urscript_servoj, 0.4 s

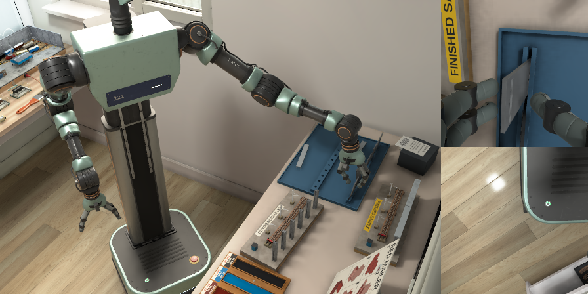R joints -49 1 107 0 -58 -90, 99 -240 670, 0 0 -100, -1 100 0, 126, tips 0 -75 146, 12 74 147, -12 74 147. L joints 36 38 42 29 -73 5, 559 622 865, 19 12 -98, -82 -52 -22, 27, tips 0 23 146, 12 -22 148, -12 -22 147. Torso joints 782. Base. Camera 1527 -369 2139, -70 33 -64, 46 89 -4
servoj([-0.8534, 0.0105, 1.8611, 0.0055, -1.0108, -1.5747]) # right
rq_move(0) # right
set_thumb([0.000, -0.075, 0.146]) # right
set_index([0.012, 0.074, 0.147]) # right
set_middle([-0.012, 0.074, 0.147]) # right
servoj([0.6341, 0.6664, 0.7273, 0.5058, -1.2670, 0.0882]) # left
rq_move(200) # left
set_thumb([0.000, 0.023, 0.146]) # left
set_index([0.012, -0.022, 0.148]) # left
set_middle([-0.012, -0.022, 0.147]) # left
set_torso([0.782])
set_base([0.000, 0.000, 0.0000])

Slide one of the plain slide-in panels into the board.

rq_move(232) # left
set_thumb([0.000, 0.011, 0.144]) # left
set_index([0.012, -0.016, 0.148]) # left
set_middle([-0.012, -0.017, 0.148]) # left
set_base([0.000, 0.000, -0.0002])
